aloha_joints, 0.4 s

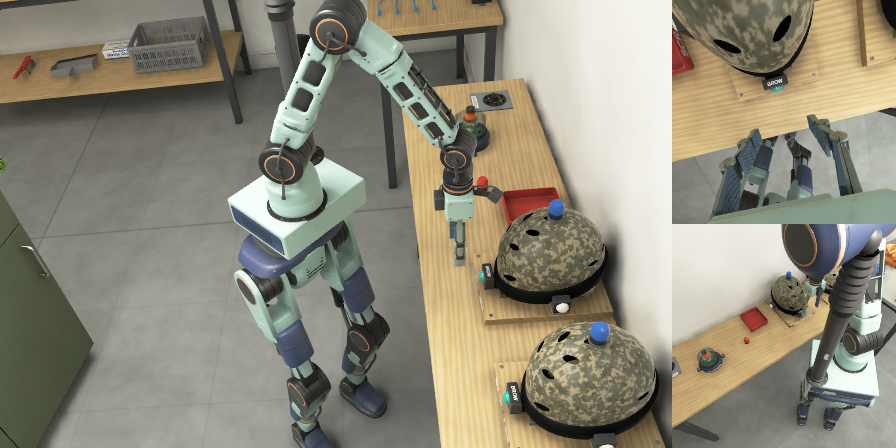R joints -31 21 -2 124 2 35 -18, 371 186 168, -1 0 -100, 71 -70 0, 81. Torso joints 438. Base. Camera 1051 -683 1290, -58 45 -68, 69 71 -12
[-0.536, 0.371, -0.043, 2.164, 0.028, 0.613, -0.320, 0.58, 0.438, 0.000, 0.000, 0.000]

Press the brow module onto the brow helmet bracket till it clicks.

done
